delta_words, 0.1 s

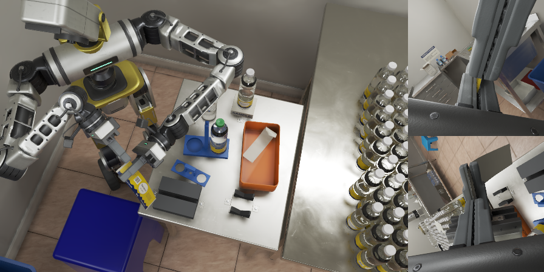R -218 1009 409, 57 64 -51, -48 77 42, 1. L -221 1033 364, -67 0 -74, -48 76 43, 2. Base. Camera 1393, 0 90 43, 100 0 0

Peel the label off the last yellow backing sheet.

R right 0 tipaway 0 close 1 L right 0 tipaway 0 close 1
